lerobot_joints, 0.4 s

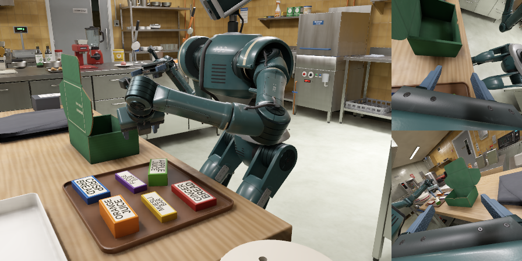R joints -23 17 75 144 -58 83 -23, 252 -314 216, 76 65 -7, 63 -75 -20, 110. L joints 59 48 -47 87 -64 93 -61, 463 178 109, -23 -73 -65, -97 19 13, 69. Torso joints 313. Base. Camera 761 1019 372, -47 -84 -28, -87 49 -1
{"right_j1.pos": -22.6, "right_j2.pos": 16.5, "right_j3.pos": 75.0, "right_j4.pos": 143.8, "right_j5.pos": -58.3, "right_j6.pos": 83.2, "right_j7.pos": -23.0, "right_grip.pos": 100, "left_j1.pos": 58.9, "left_j2.pos": 47.8, "left_j3.pos": -47.0, "left_j4.pos": 86.7, "left_j5.pos": -63.8, "left_j6.pos": 92.8, "left_j7.pos": -61.1, "left_grip.pos": 63, "t1.pos": 312.8, "forward.pos": 0.0, "left.pos": 0.0, "turn_left.pos": 0.0}

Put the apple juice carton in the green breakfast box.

{"right_j1.pos": -22.6, "right_j2.pos": 16.6, "right_j3.pos": 74.9, "right_j4.pos": 143.7, "right_j5.pos": -58.4, "right_j6.pos": 83.2, "right_j7.pos": -23.0, "right_grip.pos": 100, "left_j1.pos": 64.8, "left_j2.pos": 54.2, "left_j3.pos": -51.3, "left_j4.pos": 88.4, "left_j5.pos": -79.1, "left_j6.pos": 104.9, "left_j7.pos": -80.0, "left_grip.pos": 60, "t1.pos": 312.8, "forward.pos": 0.0, "left.pos": 0.1, "turn_left.pos": 0.0}
